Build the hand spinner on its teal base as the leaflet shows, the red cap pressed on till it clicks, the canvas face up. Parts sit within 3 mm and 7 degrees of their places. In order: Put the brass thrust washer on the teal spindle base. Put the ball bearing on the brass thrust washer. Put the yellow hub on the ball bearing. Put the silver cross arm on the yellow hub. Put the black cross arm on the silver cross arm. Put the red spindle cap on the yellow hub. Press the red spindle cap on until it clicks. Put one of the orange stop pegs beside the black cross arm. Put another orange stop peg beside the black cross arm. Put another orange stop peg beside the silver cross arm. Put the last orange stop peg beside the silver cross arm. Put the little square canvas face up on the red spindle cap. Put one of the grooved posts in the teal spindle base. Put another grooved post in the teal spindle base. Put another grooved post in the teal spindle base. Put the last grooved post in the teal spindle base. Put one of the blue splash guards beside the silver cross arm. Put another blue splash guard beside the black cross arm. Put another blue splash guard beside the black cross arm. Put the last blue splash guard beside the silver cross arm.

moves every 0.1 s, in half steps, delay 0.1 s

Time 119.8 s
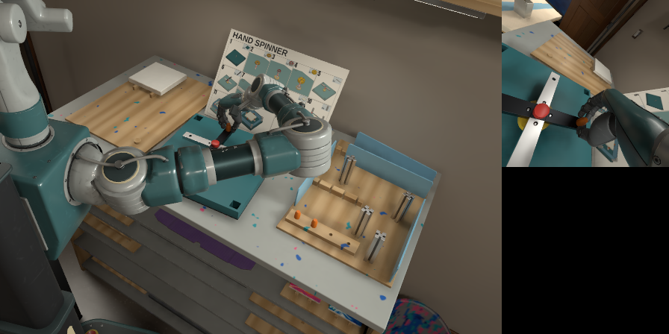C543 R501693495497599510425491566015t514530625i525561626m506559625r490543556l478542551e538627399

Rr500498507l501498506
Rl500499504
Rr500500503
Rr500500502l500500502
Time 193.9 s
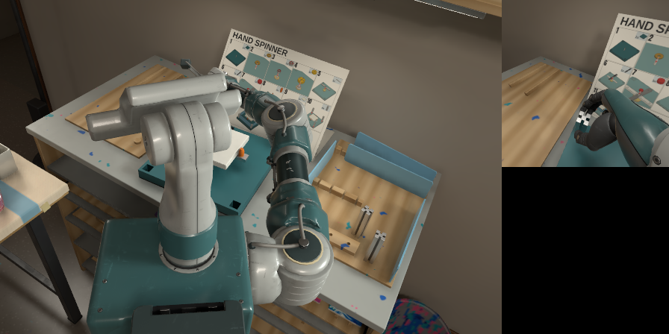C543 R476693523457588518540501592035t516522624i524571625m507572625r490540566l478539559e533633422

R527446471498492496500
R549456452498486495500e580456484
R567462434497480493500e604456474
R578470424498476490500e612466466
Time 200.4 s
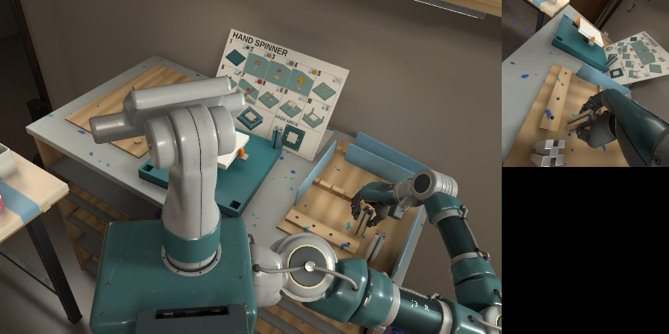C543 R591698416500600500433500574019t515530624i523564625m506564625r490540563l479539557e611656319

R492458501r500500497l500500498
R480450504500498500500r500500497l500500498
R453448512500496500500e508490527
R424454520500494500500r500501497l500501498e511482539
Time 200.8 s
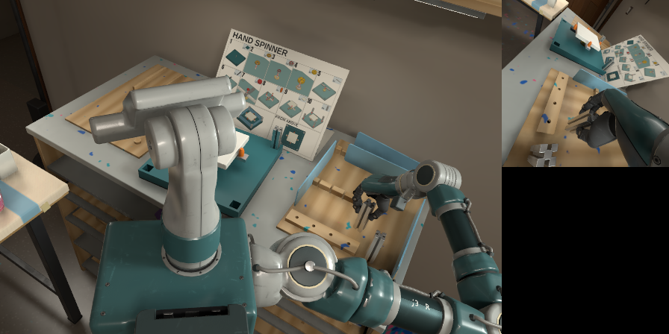C543 R590690416500600500433500574019t515530624i523563625m506564625r490540560l479540554e612654320

R405462528500492500500e512478552
R395470531500492500500
R394474531500492500500r499501499l500501499
R393478530501492502500
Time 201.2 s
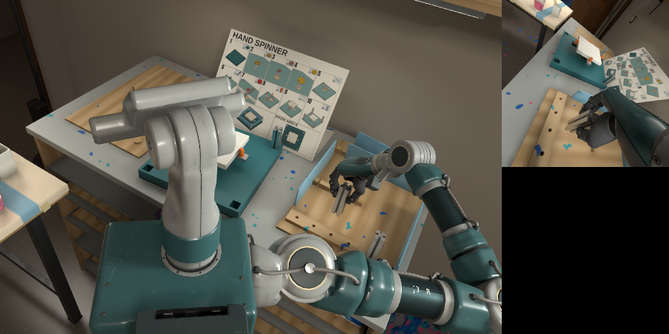C543 R575683421500600500429500571019t515530624i523563625m506564625r491541557l479541552e614649330

R393480530501492502500
R393482530501492502500r500501499
R393484530501492502500
R393484530501492502500
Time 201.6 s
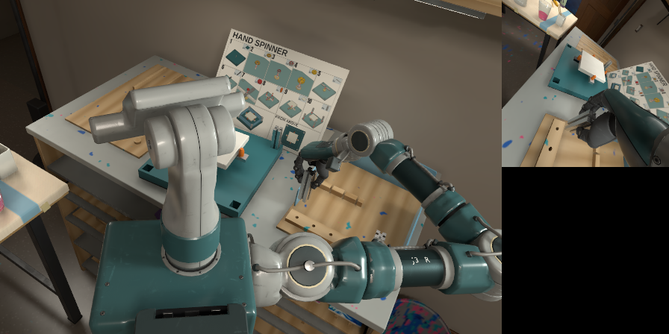C543 R550678428500600499425501566019t515530624i523563625m506564625r490542557l478541552e615638347

R393486530500492500500e472442595
R391486530502492499500e465440594
R391488530503492501500e455442592
R392490528501492502500
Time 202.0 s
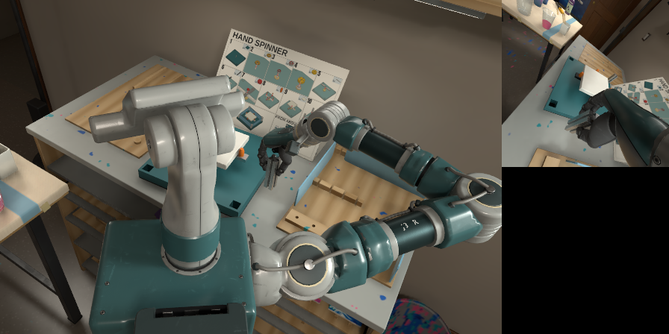C543 R528676435500600499421501562019t515530624i523563625m506564625r490542556l478541551e609626368

R392490528501492502500
R393490530501492502500
R393492530501492502500e424466581
R393494530502492499500e418470577
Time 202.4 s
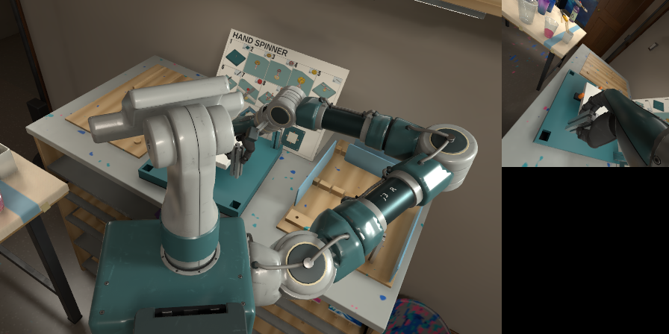C543 R505674441500600499418500557019t515530624i523563625m506564625r490542556l478541551e596616388

R390496529503492501500e415476570
R392498528501492502500
R395498529501494502500
R395500529502494499500
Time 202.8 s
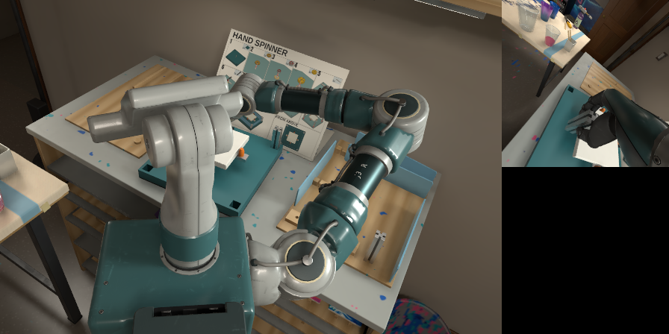C543 R485674447500600499415500552019t515530624i523563625m506564625r490542556l478541551e578610403

R393504530503492501500e404500549
R393508530501492502500
R397514528501492502500
R406520526500492500500
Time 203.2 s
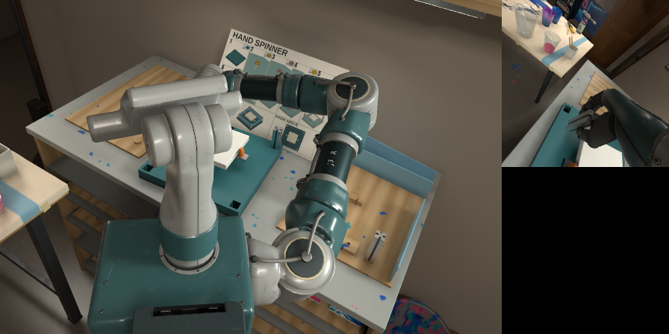C543 R460675455500600499412500547019t515530624i523563625m506564625r490542556l478541551e557611414

R432530519
R459538511503498501500e454520514
R484538503e477516508
R496530500
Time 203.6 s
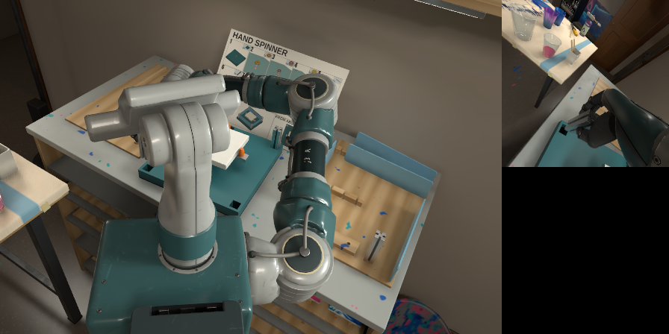C543 R445681459500600498410501543019t515530624i523563625m506564625r490542556l478541551e542616419

R499518498
R499506498
hold
hold
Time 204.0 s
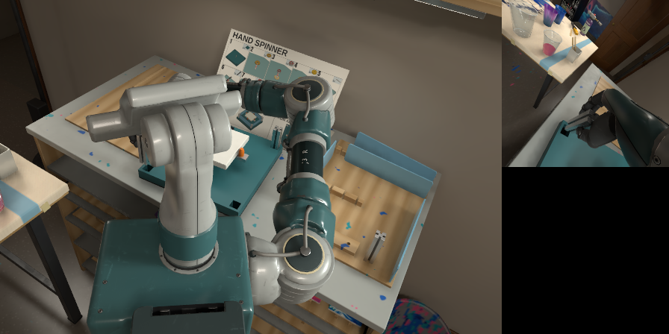C543 R445686459499600499410500543019t515530624i523563625m506564625r490542556l478541551e542618420

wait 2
R499502498
R501506497
R501508497499502498500
R501510497
R501510497500502500500
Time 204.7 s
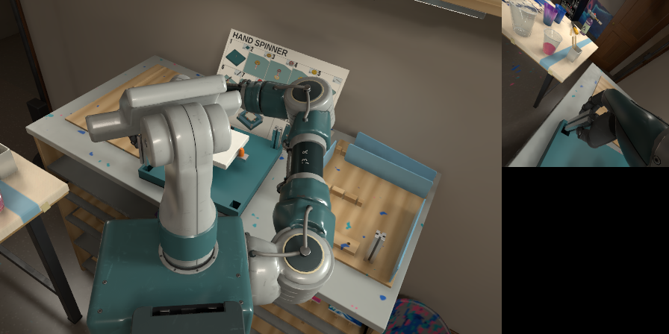C543 R445687459500600499410500544019t515530624i523563625m506564625r490542556l478541551e542618420

R501510497500502500500
R500508496
R500510496499502498500
R500510496
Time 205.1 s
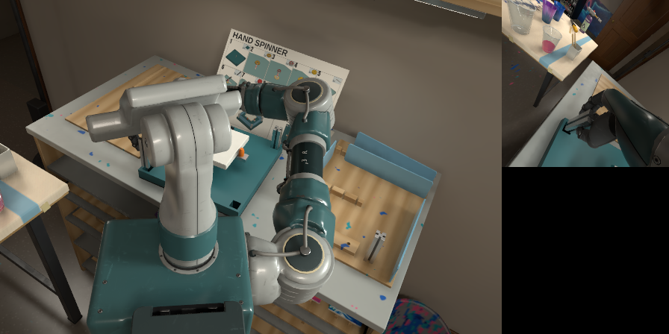C543 R446689459500600499411500545019t515530624i523563625m506564625r490542556l478541551e542619420

R499508498500502500500t500514496r500501500
R499508498500502500500
R499508498
R498508496
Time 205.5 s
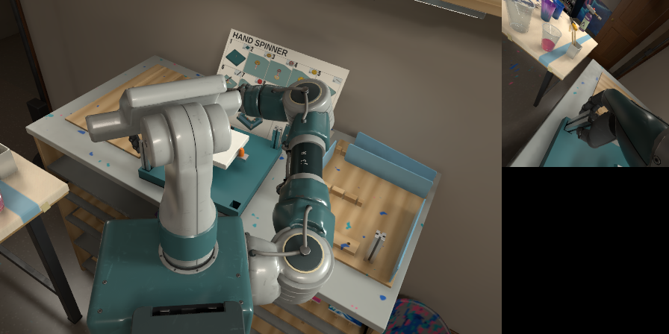C543 R446691459500600498411501546019t514530624i523563625m506564625r490543556l478542551e541620420

R498508496
R498508496
R498510496
R498510496
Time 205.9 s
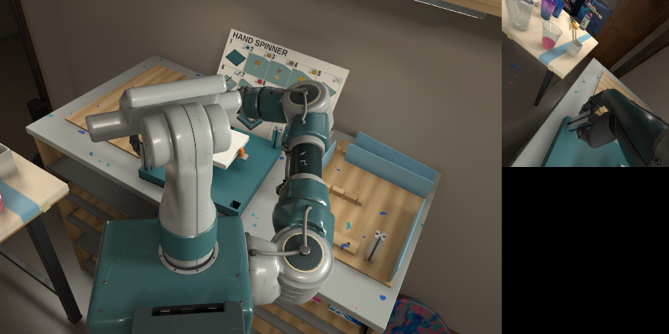C543 R446693459500600498411501546019t514530624i523563625m506564625r490543556l478542551e541621420

R498510496
R499510498
R499510498
R498510496
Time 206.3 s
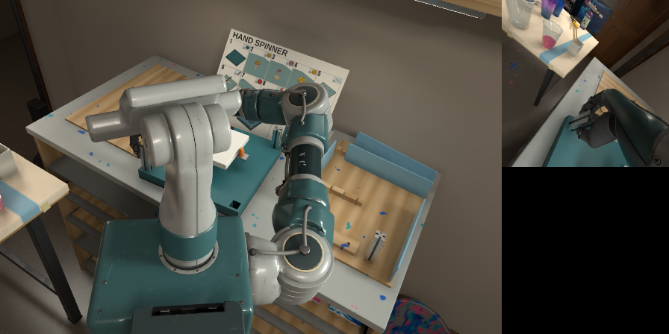C543 R446696459500600498411501546019t514530624i523563625m506564625r490543556l478542551e541622420

R498510496
R498510496
R499508498
hold
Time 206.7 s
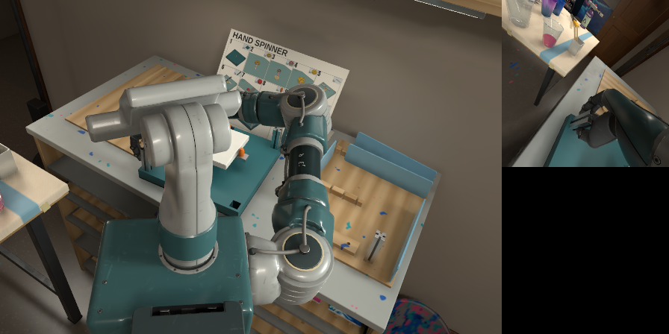C543 R446698459500600498411501546019t514530624i523563625m506564625r490543556l478542551e541623421

hold
Rt501510497i499494498m500494498
Rt500503499i500498499m500498499
Rt500499500i500501500m500501500
Rt500499500m500502500
Rt500498500i500502500m500502500
Rt500498500i500502500m500502500
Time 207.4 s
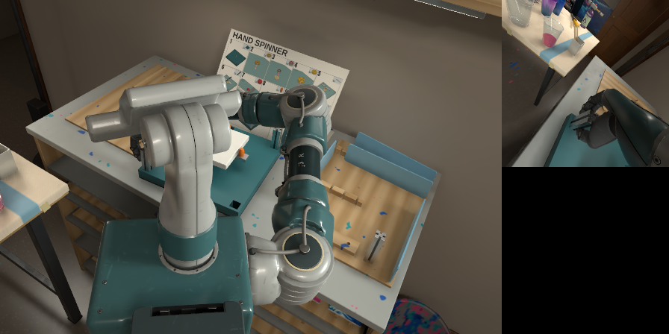C543 R446698459500600498411501546022t514528624i523565625m506566625r490543556l478542551e541624421

Rt500495500i500507500m500505500r500499501l500499501
Rm500505500r500500503l500499504
Rt501496500r500499504l500499503
Rr500499503l501498503
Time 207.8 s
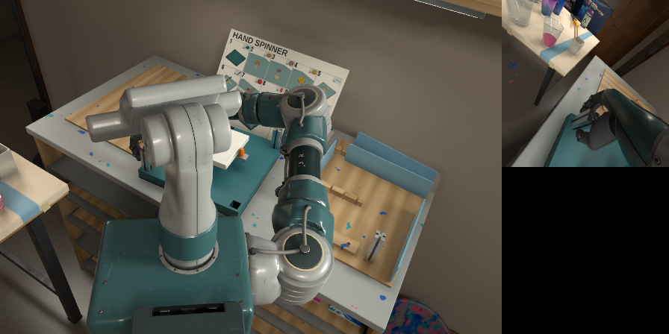C543 R446699459500600498411501546031t514524624i523570625m506570625r490542557l478541553e541624421

Rr500497504l501498503
R498498496r500498504l501499503
R498496496
R498484496r500500502l500500502e497488499
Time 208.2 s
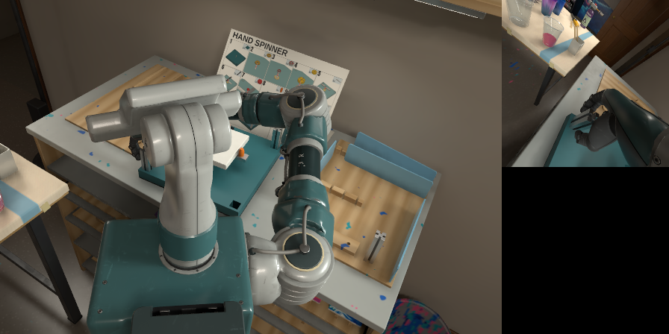C543 R446698459500600498411501546035t515522624i523572625m506572625r490540563l479539557e541624421

R497470497r500500502
R497450497
R500436496l500500501
R512436493
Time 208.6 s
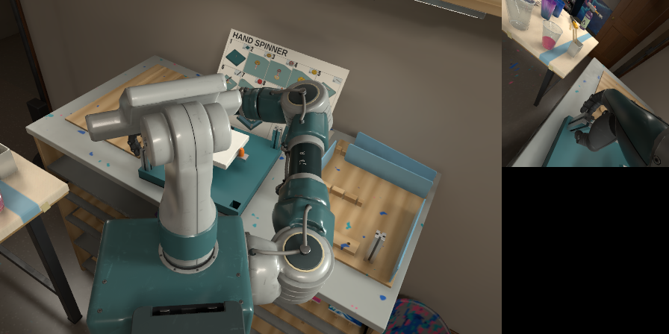C543 R446693459500600498411501546035t515522624i523572625m506572625r490540565l479539559e541620420

R528448485
R557458475500498500500e559472481
R580466463
R594472456500496500500r500500501
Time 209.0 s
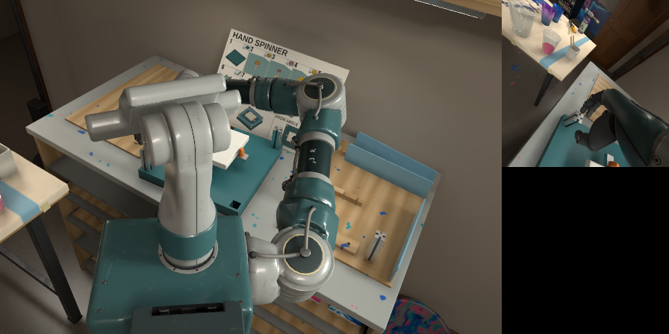C543 R450682457500600498411501546035t515522624i523572625m506572625r490540565l478539559e549614417

R598478455
R599482457499496498500e597498453
R599486457e595502447
R598488455499496498500e594508441
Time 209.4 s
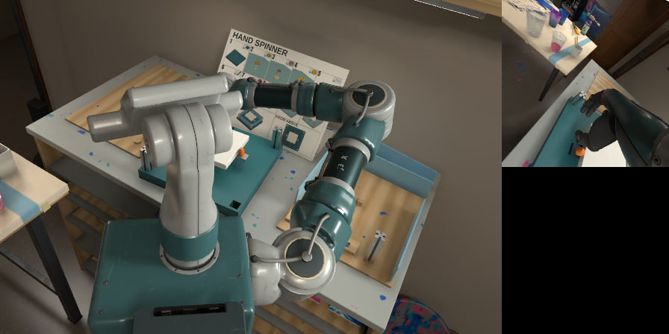C543 R470677449500600499410500544035t515522624i523572625m506572625r490540566l478539560e570612408

R599490457e594518435
R601492456499496498500e591524428
R601492456e585528421
R601494456499496498500e582532414
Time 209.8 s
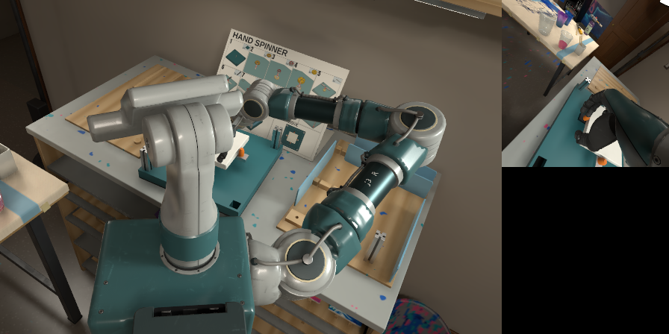C543 R494674439500600499409500542035t515522624i523572625m506572625r490540566l478539560e589614395

R601494456
R601496456499496498500
R601496456
R603498455
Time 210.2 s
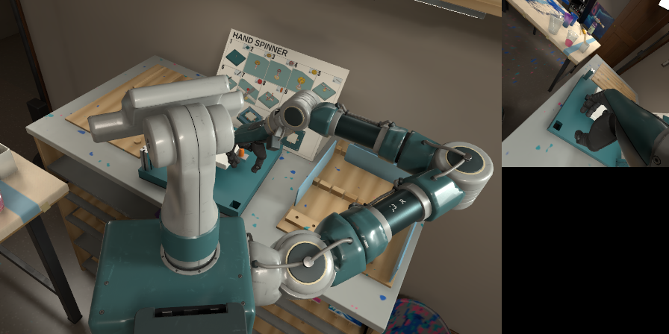C543 R515672430500600500408500540035t515522624i523572625m506572625r490540566l478539560e605622376

R603498455500496500500
R603500455
R601500456499496498500
R601502456
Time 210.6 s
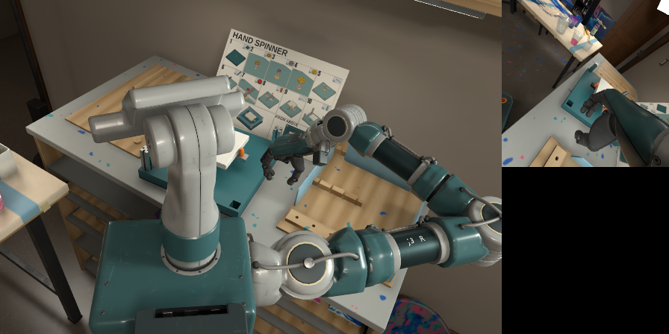C543 R534672422499600500407499538035t515522624i523572625m506572625r490540566l478539560e614634354

R603502455497496499500e503558413
R603504455e499556418
R601506456499496498500e494550426
R603510455e490542432
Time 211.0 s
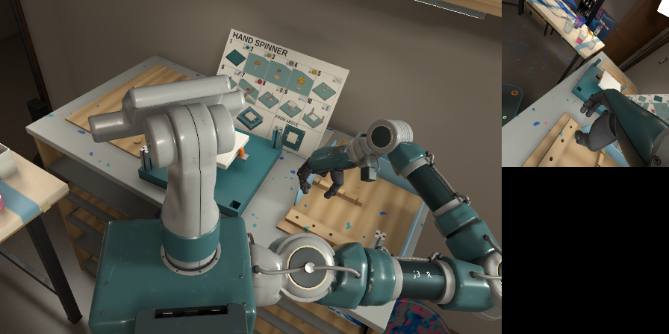C543 R555672413499600500407499536035t515522624i523572625m506572625r490540566l478539560e615645336

R603510457499496498500e488538442
R603514457e486530449
R599518457499496498500e487526455
R590524461e488520462
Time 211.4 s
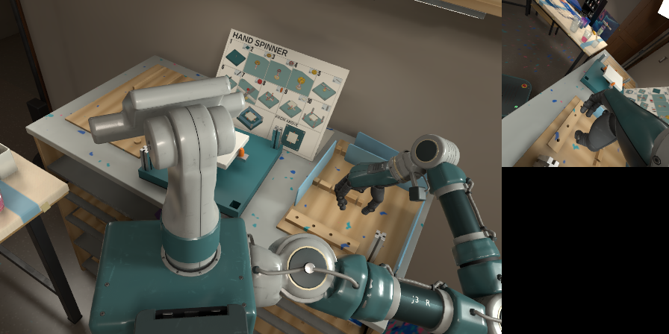C543 R579675403500600500406499534035t515522624i523572625m506572625r490540566l478539560e613653323

R573530468e490514472
R546532480
R518530492
R504516498
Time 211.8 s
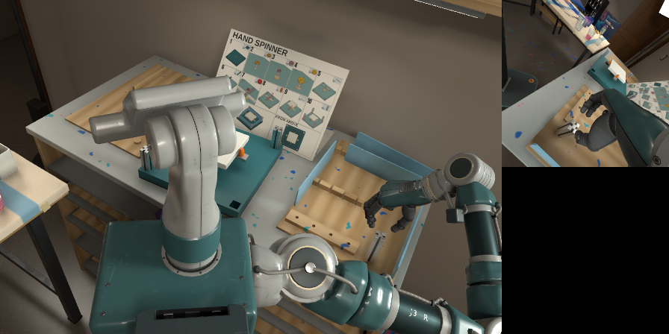C543 R595681397500600500405500533035t515522624i523572625m506572625r490540566l478539560e610657316

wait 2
R497500499
hold
R497502499500502500500
R497506499500506500500
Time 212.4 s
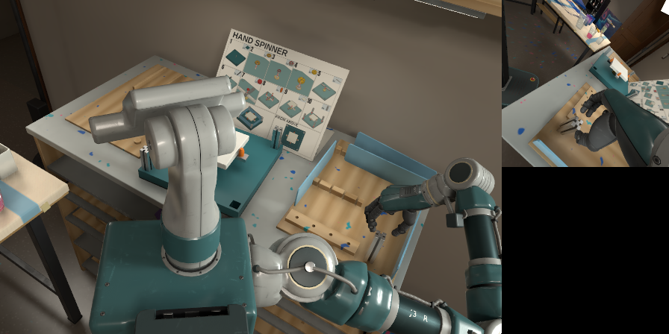C543 R595683397500600500405500532035t515522624i523572625m506572625r490540566l478539560e610657315

R496512500498512501500
R496518500498516501500
R496530500500512500500
R497540499500506500500
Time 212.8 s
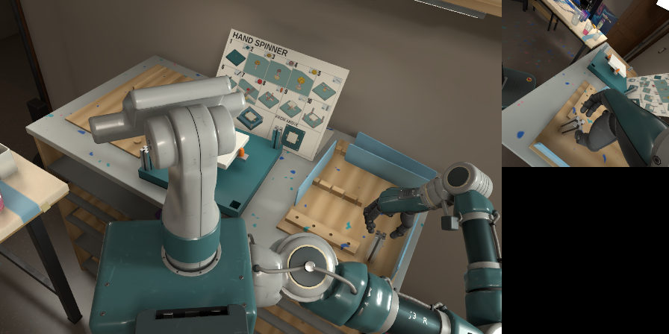C543 R595685397500600499408500539035t515522624i523572625m506572625r490540566l478539560e609658313

R497548499e493514490
R497546499
R497536499
R499524498
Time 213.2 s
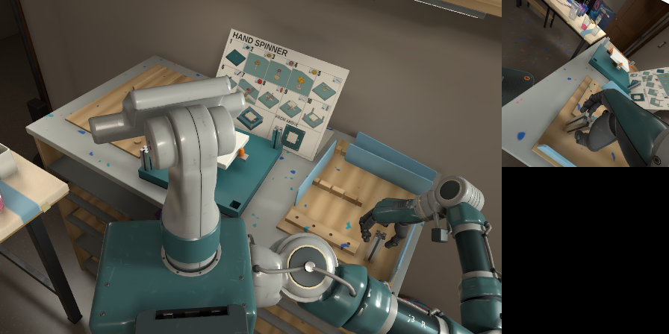C543 R595695396499600499409500542035t515522624i523572625m506572625r490540566l478539560e608660311

R498512501
hold
hold
hold
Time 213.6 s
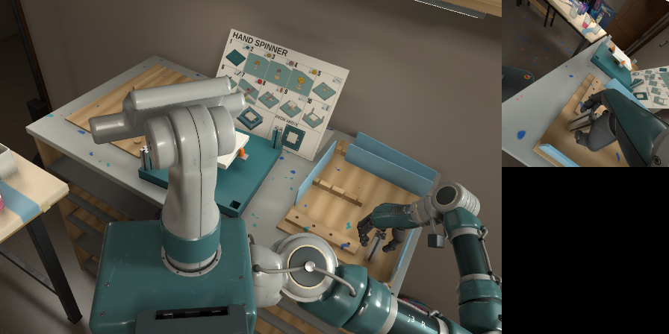C543 R595698397500600499409500542035t515522624i523572625m506572625r490540566l478539560e608660311

Rt500504500i500495500m500495500
hold
Ri500495500m500495500
Rt500503500i500495500m500495500
Rt500503500i500495500m500495500
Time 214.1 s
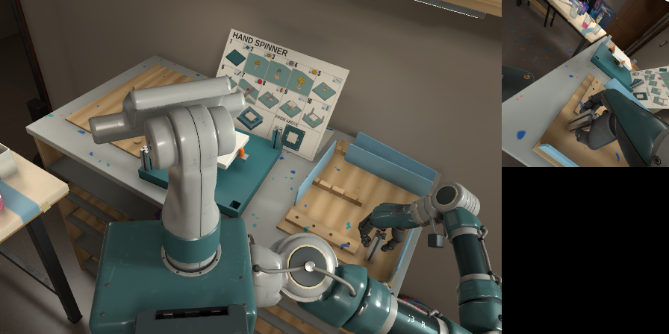C543 R595698397500600499409500542026t515526624i523567625m506566625r490540566l478539560e608660311

Ri500495500m500495500
Rt500499501i500494500m500499500
Rt500503499i500498499m500498499r500500499
Rt501510497i500497498m500496498r500500498l501501498
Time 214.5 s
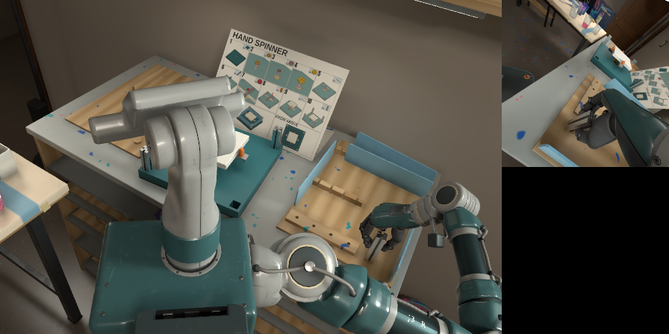C543 R595698397500600499409500542022t515525625i524562626m506563626r490540566l478539560e608660311

Rt502517495i499496498m500494497r500500497
R497492499i499494498m500493497r500500497l501501497
R497480499i499493498r500500497
R486466504i499492498m499492497r500500497l500500498
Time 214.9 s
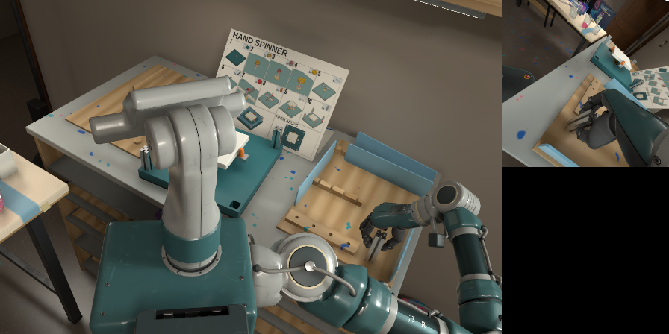C543 R595697396499600499409500542019t516529624i524563625m507563625r490540563l479540557e608660311

R466452513r500500497l500500498
R440446522r500500497l500500498e510492524
R419452529e513490534
R406460535r500501497l500501498e516484541
